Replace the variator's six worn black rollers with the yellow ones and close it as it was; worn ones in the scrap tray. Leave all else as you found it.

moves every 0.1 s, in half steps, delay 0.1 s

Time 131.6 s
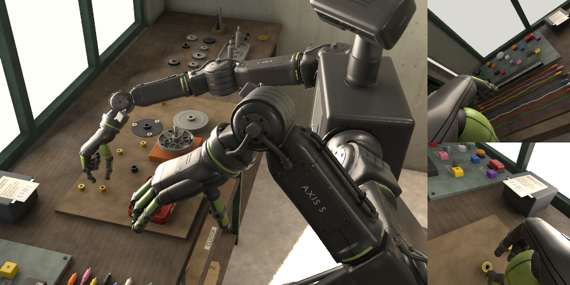C536 R418731521515591461406501466012t515527624i515566625m507544574r490540566l479539560e506671559 L485631381499600500599501486096t515512623i521394624m504394625r487393622l472396602e558633349

hold
hold
R502506500
R504514496
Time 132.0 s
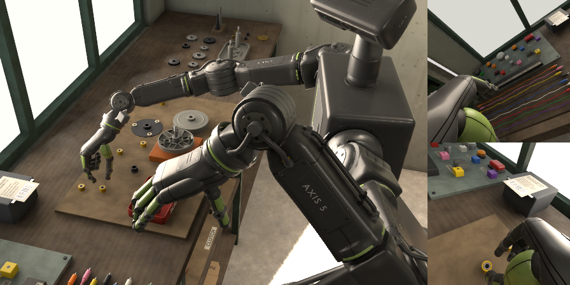C536 R418731521514591461406500466012t515527624i515566625m507544574r490540566l479539560e506671559 L486631381499600500599501486096t515512623i521394624m504394625r487393622l472396602e558633349

R506524494
R508528494
R506522494
R504512496
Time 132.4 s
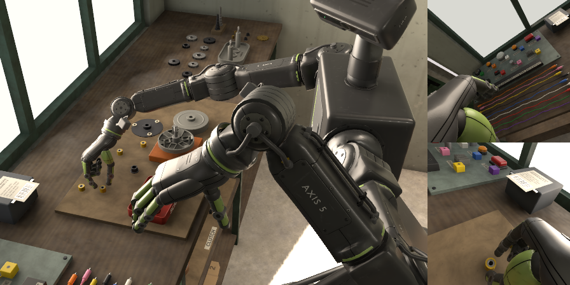C536 R418736520515591461406500465012t515527624i515566625m507544574r490540566l479539560e506674556 L486631381499600500599501486096t515512623i521394624m504394625r487393622l472396602e558633349

hold
hold
hold
Rt500505500i500497500
hold
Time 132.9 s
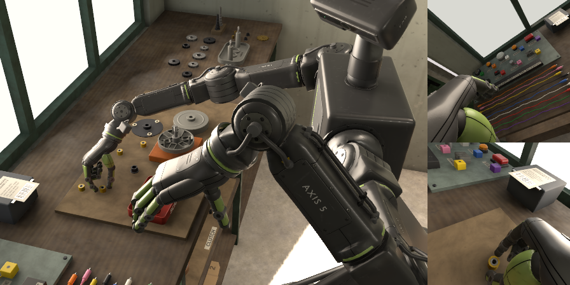C536 R419738519514591461406500466012t515528624i515566625m507544574r490540566l479539560e506675555 L486631381499600500599501486096t515512623i521394624m504394625r487393622l472396602e558633349

Ri500497501
Ri500499500
Rt500507498i501495498m500500498r500500499l500500498
Rt500509498i501492498m500500497r500500497
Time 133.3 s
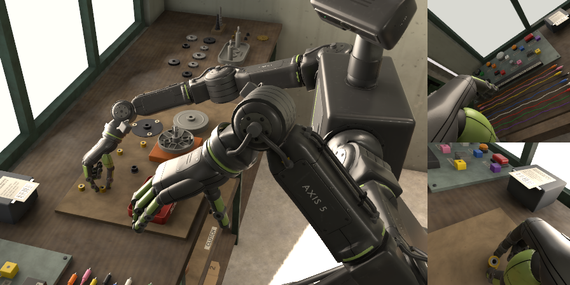C536 R419738519515591461406500466007t515531625i515563625m507544574r490540566l479539560e506675555 L486631381499600500599501486096t515512623i521394624m504394625r487393622l472396602e558633349

Rt500507498i501494499l500500497
Rt499504499i500497500m500500497r500500497
Rt500504499i501496499m500500497r500500497l500500498
Rm500500497r500501498l500501498
